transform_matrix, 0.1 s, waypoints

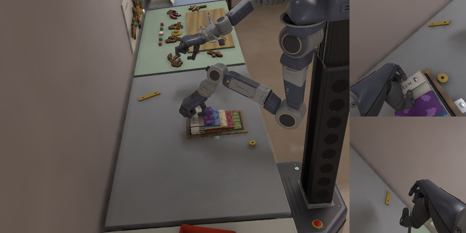R 470 -271 163, 55 2 -84, 81 25 53, 21, tips 16 21 107, 17 72 108, 7 44 74, -10 41 66, -22 39 60. L 441 38 49, -2 -1 -100, -100 1 2, 17, tips 17 -24 107, 17 -68 108, 6 -45 63, -10 -43 56, -22 -42 51. Base. Camera 390 1211 944, 9 -80 -60, -99 -1 -14
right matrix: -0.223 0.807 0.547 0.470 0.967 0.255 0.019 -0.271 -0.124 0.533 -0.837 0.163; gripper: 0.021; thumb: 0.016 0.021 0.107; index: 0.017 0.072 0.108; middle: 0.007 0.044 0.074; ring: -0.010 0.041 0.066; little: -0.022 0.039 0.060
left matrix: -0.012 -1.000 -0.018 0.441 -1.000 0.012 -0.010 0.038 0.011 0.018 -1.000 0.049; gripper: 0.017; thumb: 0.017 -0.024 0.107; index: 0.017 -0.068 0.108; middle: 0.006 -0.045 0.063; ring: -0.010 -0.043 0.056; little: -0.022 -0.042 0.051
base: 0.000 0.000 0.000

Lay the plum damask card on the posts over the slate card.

right gripper: 0.022; thumb: 0.016 0.022 0.107; middle: 0.007 0.043 0.073; ring: -0.010 0.040 0.065
left matrix: -0.013 -1.000 -0.019 0.441 -1.000 0.013 -0.023 0.037 0.023 0.019 -1.000 0.045; gripper: 0.002; thumb: 0.017 -0.025 0.106; index: 0.018 -0.067 0.107; little: -0.021 -0.041 0.051
